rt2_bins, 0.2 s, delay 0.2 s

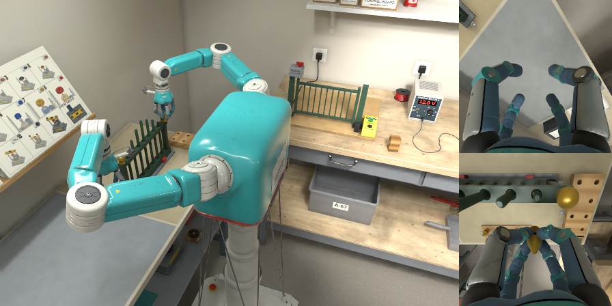R 447 -247 255, 0 0 -100, -71 -70 -1, 11, tips 0 -13 123, 12 0 123, 0 11 123, -13 0 123. L 367 278 299, -1 0 -100, -100 -7 1, 50, tips 0 32 123, 32 0 123, 0 -32 123, -32 0 123. Base. Camera -338 1038 1132, 29 -75 -59, -94 -35 -1

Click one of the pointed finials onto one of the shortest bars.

0 135 128 128 128 128 128 254 128 129 127 127 128 126 128 126 126 129 128 127 128 128 128 128 128 128 153 128 128 128 128 128 128 128 128 128 128 128 128 128 128 128
